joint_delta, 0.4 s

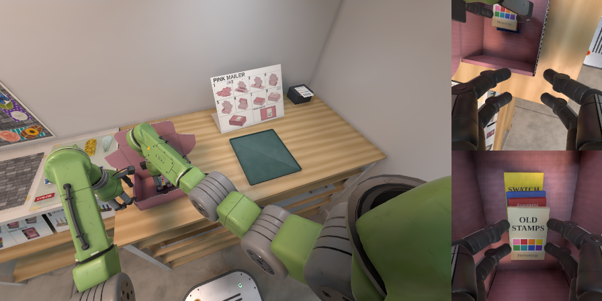R joints -31 35 34 29 138 122 -14, 572 96 877, -1 -1 -100, -100 -4 1, 46, tips 18 -28 146, 18 33 146, -18 32 146, -18 -30 146. L joints 6 -24 81 66 69 -150 69, 491 211 962, 18 -11 -98, -97 -18 -15, 40, tips 18 28 146, 18 -28 147, -18 -28 146, -18 28 147. Torso joints 701. Base. Head -19 50. Camera 107 -23 1544, 61 -21 -77, -32 -95 0

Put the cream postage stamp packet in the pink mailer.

R502496491508509483508485t500514496i500480495m500480494r500518495 L501501500499500500500501t500501500i500500500m500500500r500500500 B500500500 E500500
